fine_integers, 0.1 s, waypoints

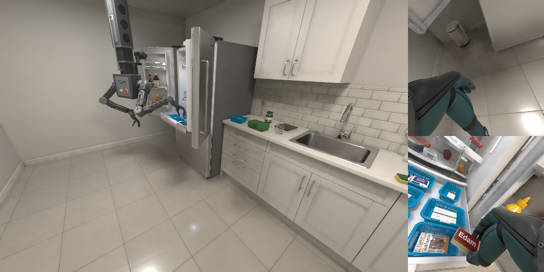R 159 -660 1006, 5 -9 -100, 64 -76 10, 28, tips 14 21 125, 21 63 125, 4 64 126, -13 64 122. L 145 220 689, -35 0 -94, -94 0 35, 96, tips 15 12 123, 21 -106 124, 4 -106 125, -13 -107 122. Base. Camera -1153 -1738 1472, 79 47 -40, 52 -86 3
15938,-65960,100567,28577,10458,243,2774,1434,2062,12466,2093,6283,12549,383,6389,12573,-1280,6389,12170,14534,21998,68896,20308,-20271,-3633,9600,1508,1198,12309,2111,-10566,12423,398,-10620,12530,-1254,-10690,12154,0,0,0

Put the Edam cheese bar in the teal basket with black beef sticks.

15913,-65873,100513,28642,10249,327,1309,1506,3426,12231,2030,5529,12365,407,6202,12429,-1262,6159,12099,14614,22038,69009,20344,-20307,-3607,9600,1502,1197,12309,2112,-10565,12424,397,-10619,12530,-1257,-10691,12154,1068,2455,1132
